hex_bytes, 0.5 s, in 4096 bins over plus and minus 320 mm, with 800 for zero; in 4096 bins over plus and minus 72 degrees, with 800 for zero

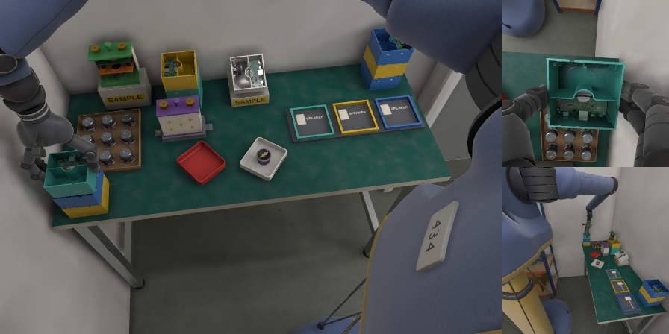R -455 822 501, 2 99 -15, -99 0 -13, 95, tips 0 -61 177, 15 56 178, -15 56 178. Base. Camera 980, -1 85 52, 100 1 0

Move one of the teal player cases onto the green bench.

8135947538137FC75878C8008008008008008008008008007FF8007FF
